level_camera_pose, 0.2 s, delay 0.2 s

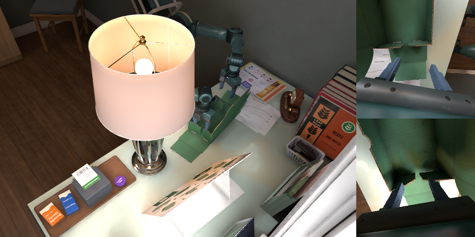R 161 1054 890, 2 100 0, 78 -2 -62, 59. L 304 1015 1096, -5 100 0, -56 -2 83, 71. Base. Camera 1136, 3 75 66, 100 -5 0
R540763472502600500578498438059 L576754524495600500444498583071 B500500500

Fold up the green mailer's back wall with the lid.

R540768472500600500578500438061 L588756535494600494486505599048
